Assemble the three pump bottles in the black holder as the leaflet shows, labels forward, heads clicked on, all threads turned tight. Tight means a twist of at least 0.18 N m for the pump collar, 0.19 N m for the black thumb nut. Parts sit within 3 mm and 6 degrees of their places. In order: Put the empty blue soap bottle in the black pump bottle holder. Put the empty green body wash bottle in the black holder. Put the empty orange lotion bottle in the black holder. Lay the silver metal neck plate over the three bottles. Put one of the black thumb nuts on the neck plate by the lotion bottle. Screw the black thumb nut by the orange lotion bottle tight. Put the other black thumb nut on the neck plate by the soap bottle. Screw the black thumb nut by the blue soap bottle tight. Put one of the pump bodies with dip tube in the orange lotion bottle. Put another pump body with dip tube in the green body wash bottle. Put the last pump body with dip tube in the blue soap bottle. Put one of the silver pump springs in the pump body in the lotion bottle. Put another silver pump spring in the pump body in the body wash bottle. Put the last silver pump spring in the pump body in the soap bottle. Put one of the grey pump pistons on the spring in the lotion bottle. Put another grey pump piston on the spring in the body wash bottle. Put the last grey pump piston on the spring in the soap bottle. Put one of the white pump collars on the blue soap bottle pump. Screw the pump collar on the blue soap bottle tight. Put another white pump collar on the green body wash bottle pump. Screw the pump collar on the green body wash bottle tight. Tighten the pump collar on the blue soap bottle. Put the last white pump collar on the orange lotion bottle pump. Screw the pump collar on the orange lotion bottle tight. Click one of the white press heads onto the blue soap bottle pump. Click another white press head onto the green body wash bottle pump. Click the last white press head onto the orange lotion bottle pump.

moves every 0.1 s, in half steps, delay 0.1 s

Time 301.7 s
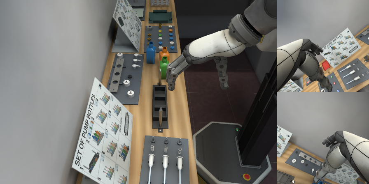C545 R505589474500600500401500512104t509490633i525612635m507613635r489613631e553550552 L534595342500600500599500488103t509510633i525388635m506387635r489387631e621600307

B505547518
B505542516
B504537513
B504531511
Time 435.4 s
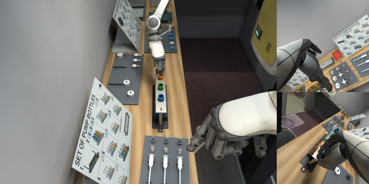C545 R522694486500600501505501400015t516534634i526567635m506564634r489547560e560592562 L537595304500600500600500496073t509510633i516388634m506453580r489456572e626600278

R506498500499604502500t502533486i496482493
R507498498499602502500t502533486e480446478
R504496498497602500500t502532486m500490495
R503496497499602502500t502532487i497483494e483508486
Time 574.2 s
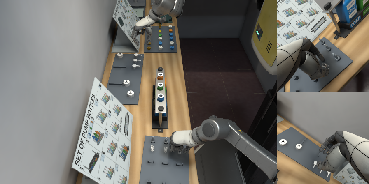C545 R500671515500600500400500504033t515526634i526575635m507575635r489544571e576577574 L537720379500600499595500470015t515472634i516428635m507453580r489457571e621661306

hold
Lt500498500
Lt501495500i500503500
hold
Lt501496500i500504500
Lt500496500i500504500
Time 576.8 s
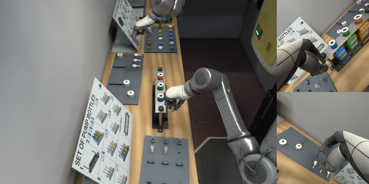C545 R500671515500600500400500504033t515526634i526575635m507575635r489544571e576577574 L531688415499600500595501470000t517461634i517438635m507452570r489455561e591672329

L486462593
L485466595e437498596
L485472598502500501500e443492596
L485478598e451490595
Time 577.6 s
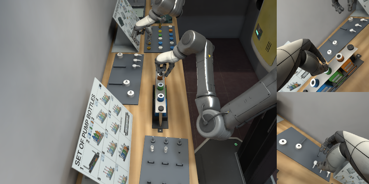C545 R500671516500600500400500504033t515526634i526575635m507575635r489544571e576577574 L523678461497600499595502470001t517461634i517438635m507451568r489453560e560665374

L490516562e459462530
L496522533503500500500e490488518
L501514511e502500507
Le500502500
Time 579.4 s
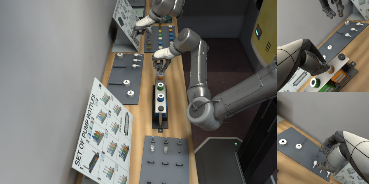C545 R500671516500600500400500504033t515526634i526575635m507575635r489544571e576577574 L522684470496600500595504470001t517461634i517438635m507451568r489453560e556661378

L501514498
L503512497
L503508497
hold
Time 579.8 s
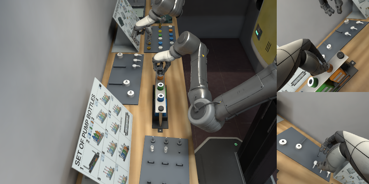C545 R500671516500600500400500504033t515526634i526575635m507575635r489544571e576577574 L522687470496600500595504470001t517461634i517438635m507451568r489453560e557663377

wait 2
Lt501496499i501503499
Lt500499500i500501500
Lt500501500i500499500
Lt500501500
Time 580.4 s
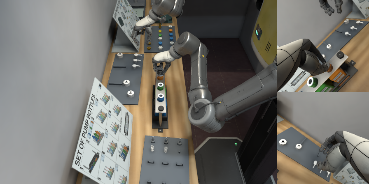C545 R500671515500600500400500504033t515526634i526575635m507575635r489544571e576577574 L522688470496600501595504470001t516462635i517436635m507451568r489453560e557663377

Lt500501500i500499500
Lt500501500
Lt499505500i499495500m500500501
Lt499509500i499493500m500499504r500502505
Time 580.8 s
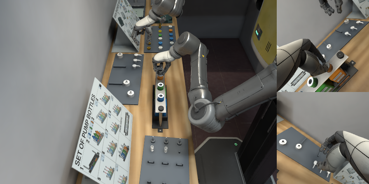C545 R500671515500600500400500504033t515526634i526575635m507575635r489544571e576577574 L522688470496600501595504470003t516463635i517435635m507451568r489453560e557663377

Lt499507500m500501507r500503507
Lm500501504r500503507
Lm500502507r500501506
hold
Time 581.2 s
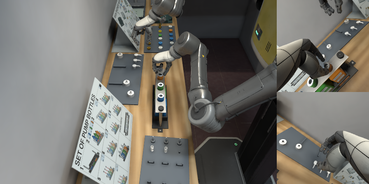C545 R500671515500600500400500504033t515526634i526575635m507575635r489544571e576577574 L522688470496600501595504470014t515471635i516428635m507452574r489456567e557663377

Lm499500505r500500503
hold
hold
L503484484i500499500m500500501
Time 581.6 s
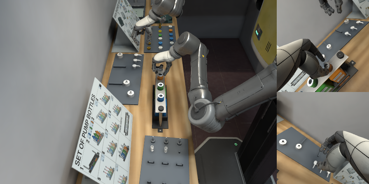C545 R500671515500600500400500504033t515526634i526575635m507575635r489544571e576577574 L522688470496600501595504470014t515471635i517428636m506453579r489457571e557663377

L502474467
L502474436e497494445
L502480408501500498500e503496419
L502486392e513498404
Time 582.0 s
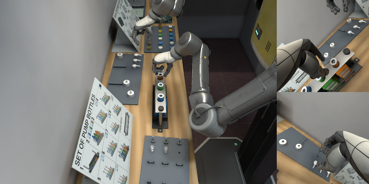C545 R500671516500600499400500504033t515526634i526575635m507575635r489544571e576577574 L522683458496600501595504470014t515471635i517427636m507453580r489457571e557662365

L501494388500500497500e520496399
L502500389e526492399
L501502391e531488398
L502506392497500497500e538482396
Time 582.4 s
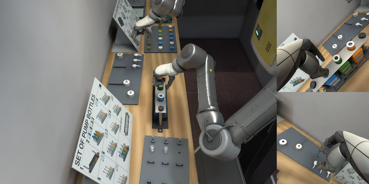C545 R500671515500600500400500504033t515526634i526575635m507575635r489544571e576577574 L522682434497600501595503470014t515471635i517427636m507453580r489457571e563661343

L504510390e545478397
L501516391e553476398
L501524393e557472402
L501532396
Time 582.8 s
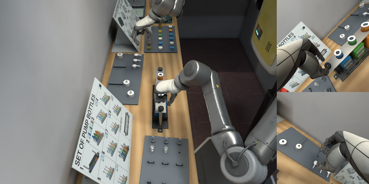C545 R500671515500600500400500504033t515526634i526575635m507575635r489544571e576577574 L522686410498600500595502470014t515471635i517427636m507453580r489457571e575656320

L503542400500500497500
L502558410
L500570419
L501578428
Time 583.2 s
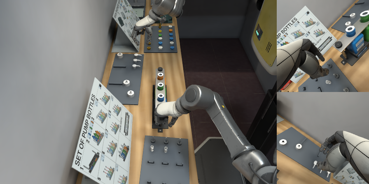C545 R500671515500600500400500504033t515526634i526575635m507575635r489544571e576577574 L522696393500600500595500469014t515471635i517427636m507453580r489457571e586651308

L500580438e548496475
L502566457e530500489
L504544474
L503522490
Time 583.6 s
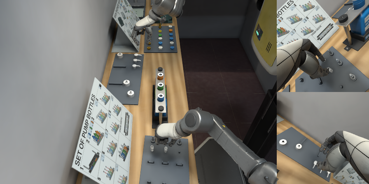C545 R500671515500600500400500504033t515526634i526575635m507575635r489544571e576577574 L522712381500600500595500469014t515471635i517427636m507453580r489457571e597650302

hold
hold
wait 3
L502498501
hold
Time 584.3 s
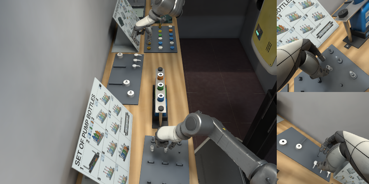C545 R500671515500600500400500504033t515526634i526575635m507575635r489544571e576577574 L522714380499600500595501470014t515471635i517427636m507453580r489457571e599651302

hold
hold
L503510500
L503522500
L504526498498500499500
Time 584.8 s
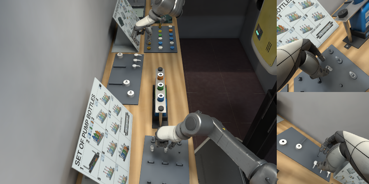C545 R500671515500600500400500504033t515526634i526575635m507575635r489544571e576577574 L522715381499600500595501470014t515471635i517427636m507453580r489457571e599651302

L503524500
L503514500
L503504500
hold
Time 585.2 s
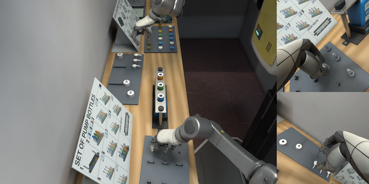C545 R500671515500600500400500504033t515526634i526575635m507575635r489544571e576577574 L522720380500600500595500470014t515471635i517427636m507453580r489457571e600654304

hold
Lt501497500i500502500
Lt501494500i500505500
Li500505500
Lt501495500i500505500
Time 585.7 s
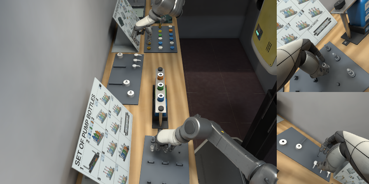C545 R500671515500600500400500504033t515526634i526575635m507575635r489544571e576577574 L522720380500600500595500470009t516467635i517430636m507453580r489457571e600654304

Lt501495500i500506500
Lt501495500i500506500
Lt501495500i501506500
Lt500499499i500502499
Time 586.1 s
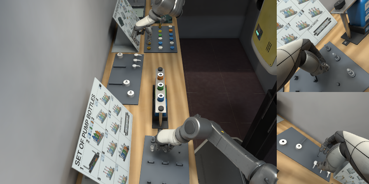C545 R500671515500600500400500504033t515526634i526575635m507575635r489544571e576577574 L522720380500600500595500470001t516462635i517436636m507453580r489457571e600654304

Lt501495498i501506498m500500499r500500499
Lt501491497i501509497m500500496r500500497
L502496501t501490497
L502478501t501490497r500500497
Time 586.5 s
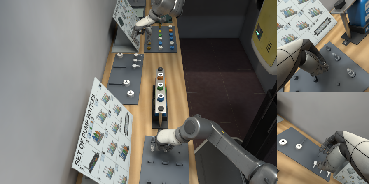C545 R500671515500600500400500504033t515526634i526575635m507575635r489544571e576577574 L522720380500600500595500470000t517462634i517438635m507453578r489457569e600654304

L502458501t501491497m500500497r500500497
L501432517t501491497m500500497r500500497
L502412535502500501500t500491497m500500497r500500497
L500408555t500492498m500500497r500499497e445490516
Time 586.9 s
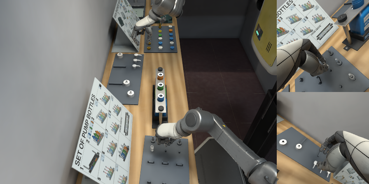C545 R500671515500600500400500504033t515526634i526575635m507575635r489544571e576577574 L522709383500600500595500470000t517461634i517438636m507453574r489457566e598651302

L500416571e432502534
L498426582500500500500t500492498m500500497r500499497e428514551
L499432588e424520564
L501438592500500503500t501491497m500500497r500499498e423522576
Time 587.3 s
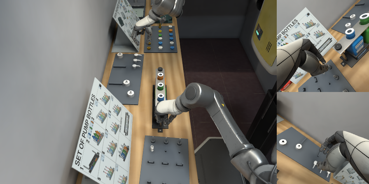C545 R500671515500600500400500504033t515526634i526575635m507575635r489544571e576577574 L522691399499600501595501470000t517461634i517438636m507452571r489455562e585652309

L501444595
L500454599
L500462602t501491497m500499498r500499499
L500472605500500503500
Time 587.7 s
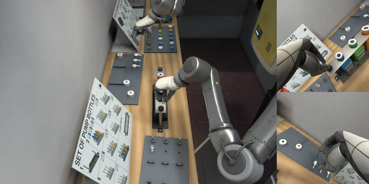C545 R500671515500600500400500504033t515526634i526575635m507575635r489544571e576577574 L521680423498600501595502470000t517461634i517438636m507452569r489454561e566658333

L502482606e448508605
L500494605e457504600
L501506598502500501500e471506593
L502518569
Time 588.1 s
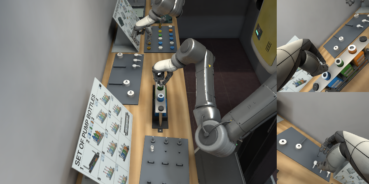C545 R500671516500600500400500504033t515526634i526575635m507575635r489544571e576577574 L521679446497600500595503470000t517461634i517438636m507451567r489454560e557660356

L503524537503502503500
L502518510
L501506498502500501500t500492498
hold
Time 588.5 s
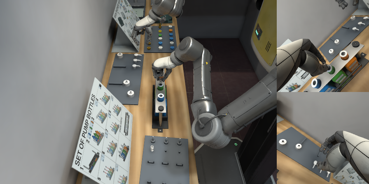C545 R500671515500600500400500504033t515526634i526575635m507575635r489544571e576577574 L520682451496600501595504470001t517461634i517438636m507451567r489454560e557661359

hold
L506506500502500507500
L510512498502500513500
L510514495501500511500
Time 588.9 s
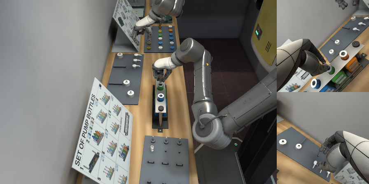C545 R500671516500600500400500504033t515526634i526575635m507575635r489544571e576577574 L521683452492600502595508470001t517461634i517438636m507451567r489454560e558662359

L504516495
L501516496
L501516498
L501508498
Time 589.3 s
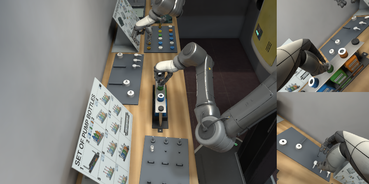C545 R500671515500600500400500504033t515526634i526575635m507575635r489544571e576577574 L521687451489599502595511470001t517461634i517438636m507451567r489454560e560663358

hold
hold
hold
hold
hold
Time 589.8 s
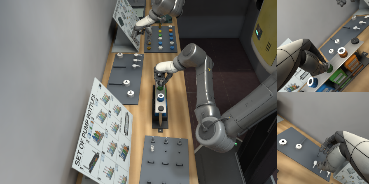C545 R500671515500600500400500504033t515526634i526575635m507575635r489544571e576577574 L521687451489599502595511470001t517461634i517438636m507451567r489454560e561664357

hold
L503498497
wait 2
Lt501494498i501506498
Lt500498499i500502499
Lt500501500i500499500
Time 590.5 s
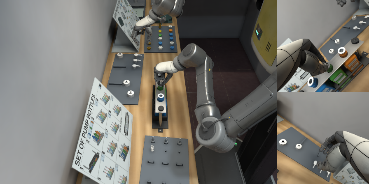C545 R500671515500600500400500504033t515526634i526575635m507575635r489544571e576577574 L521687451489599502595511470001t517462634i517438636m507451567r489454560e561664357

hold
Lt500501500i500499500
Lt500501500i500499500
Lt499503500i499497500
Lt499506500i499493500m500501503r500501503
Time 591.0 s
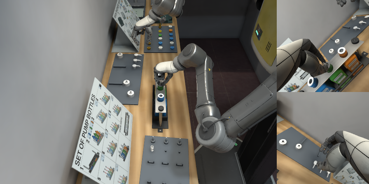C545 R500671515500600500400500504033t515526634i526575635m507575635r489544571e576577574 L521687451489599502595511470004t516464634i517436636m507451567r489454560e561664357

Lt499506500i499493500m500501505r500502506
Lm500501509r500503507
Lm500500505r500502507
Lt500501500m500499504r500501505
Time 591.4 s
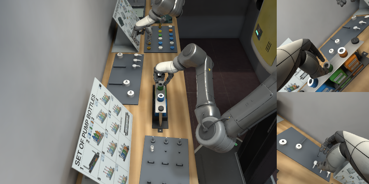C545 R500671515500600500400500504033t515526634i526575635m507575635r489544571e576577574 L521687451489599502595511470012t515469634i516429636m507453573r489456566e561664357

Lm500500502
Lm500500502r500500502
Lm500500502
Lm500500502
Lm499500502
L501496496t500501500i500499500m499500502
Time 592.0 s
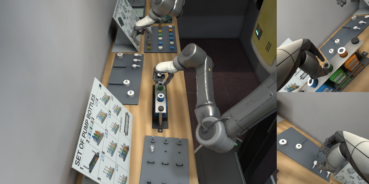C545 R500671515500600500400500504033t515526634i526575635m507575635r489544571e576577574 L521687451489599502595511470013t515470634i516428636m507453578r489457571e561664357

L499490486
L496480471501500498500
L491476443500500497500e496480449
L486476420500500497500e500474429
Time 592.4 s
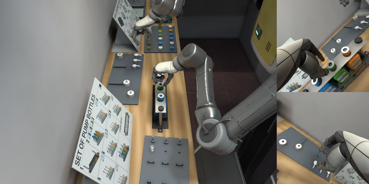C545 R500671516500600499400500504033t515526634i526575635m507575635r489544571e576577574 L520684445490599502595510470015t515471634i516427636m506453580r489457571e560662351

L484482408498500496500e510474417
L482488404500500494500e518472413
L482500404500500494500e525472411
L481516405e533474415
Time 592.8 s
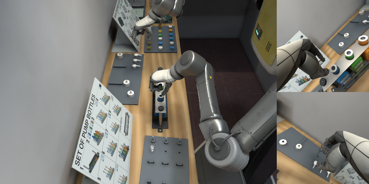C545 R500671515500600500400500504033t515526634i526575635m507575635r489544571e576577574 L516682424494600502595507470015t515471634i516427636m506453580r489457571e564656332

L483530409498500496500e540476421
L484542413e544478430
L483552418500498497500
L487560423500498497500
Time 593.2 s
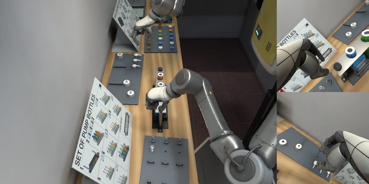C545 R500671515500600500400500504033t515526634i526575635m507575635r489544571e576577574 L512691406496600501595504470015t515471634i516427636m506453580r489457571e574652316

L488564427500500497500
L489566430500500497500
L487566432
L489562436498500499500
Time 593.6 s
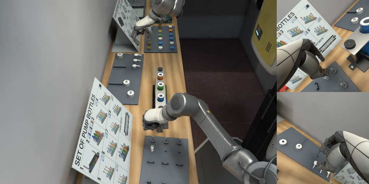C545 R500671515500600500400500504033t515526634i526575635m507575635r489544571e576577574 L509704392499600500595501470015t515471634i516427636m506453580r489457571e581650310

L492546451
L496530468e508494491
L499514483500500500500
hold
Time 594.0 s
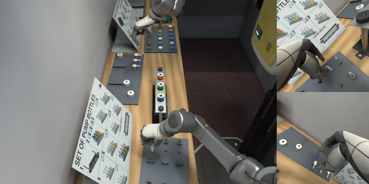C545 R500671515500600500400500504033t515526634i526575635m507575635r489544571e576577574 L507713382500600500595500470015t515471634i516427636m506453580r489457571e586649306

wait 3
L502498501
hold
L502498501
hold
hold
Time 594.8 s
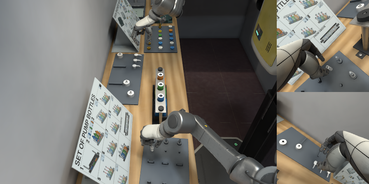C545 R500671515500600500400500504033t515526634i526575635m507575635r489544571e576577574 L507713382500600500595500470015t515471634i516427636m506453580r489457571e586649306

hold
L503510500
L503522500
L504528498
L503526500
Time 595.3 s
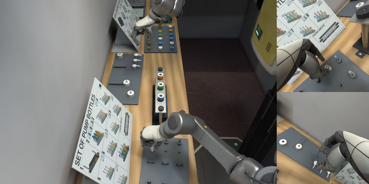C545 R500671515500600500400500504033t515526634i526575635m507575635r489544571e576577574 L507717382500600500595500470015t515471634i516427636m506453580r489457571e587651307

L503516500
hold
hold
hold
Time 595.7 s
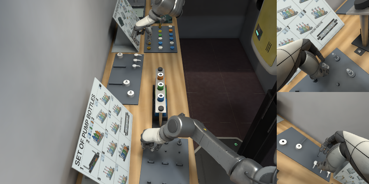C545 R500671515500600500400500504033t515526634i526575635m507575635r489544571e576577574 L507720382500600500595500470015t515471634i516427636m506453580r489457571e588652308

Lt501496500i500505500
Lt501494500i500506500
Li500506500
Lt501495500i501507500
Lt501496500i501507500
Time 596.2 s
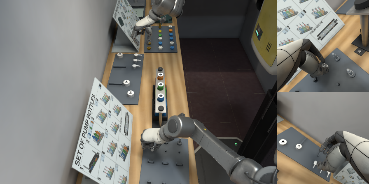C545 R500671515500600500400500504033t515526634i526575635m507575635r489544571e576577574 L507720382500600500595500470007t516466634i517433636m506453580r489457571e588652308

Lt501496500i501507500
Lt501496500i501507499
Lt500497499i500505498
Lt501492497i501508497m501500498r500499497
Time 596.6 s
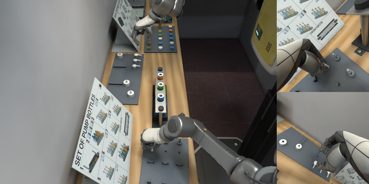C545 R500671515500600500400500504033t515526634i526575635m507575635r489544571e576577574 L507720382500600500595500470001t516464635i517439636m506453580r489457571e588652308

Lt501490497i501508497m501500497r500500497
L501490498t501489497i501509497m500500497r500500497
L501474498t501490497m500500497r500500497
L504452511t501491497m500500497r500500497
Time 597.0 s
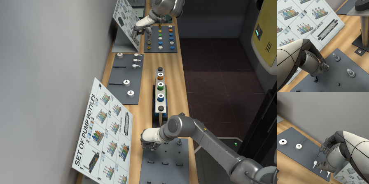C545 R500671515500600500400500504033t515526634i526575635m507575635r489544571e576577574 L507718382500600500595500470001t516463634i517439636m507452577r489457568e587652307

L511432530t501491497m500500497r500500497
L515422547t501491497m500500497r500499497
L516420561502500501500e459490518
L517426570t501491498m500500497r500499497
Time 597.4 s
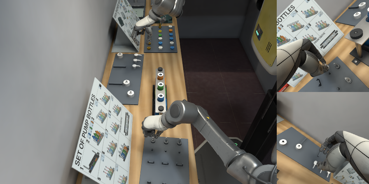C545 R500671515500600500400500504033t515526634i526575635m507575635r489544571e576577574 L509704390499600500595501470001t516463634i517439636m507452573r489456564e584649307

L519430571
L522432573500500500500t501491498m500500497r500499498
L522434576
L521438578499500502500t501491497m500500497r500499499
